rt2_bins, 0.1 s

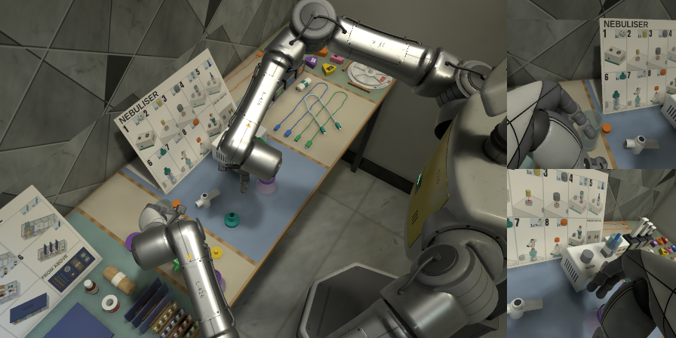R 565 -16 1017, 13 9 -99, 36 -93 -3, 72, tips 11 7 134, 26 95 135, 7 95 135, -11 43 72. L 677 167 1014, -24 -56 -79, -96 25 12, 14, tips 15 -29 134, 16 -73 135, 7 -47 80, -11 -43 71. Base. Camera 331 572 1915, 19 -56 -81, -94 -35 2

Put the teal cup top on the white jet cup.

0 130 134 110 125 132 133 77 128 128 128 128 128 128 128 128 128 128 128 128 128 139 127 128 128 128 220 128 128 128 128 128 128 128 128 128 128 128 128 128 128 128
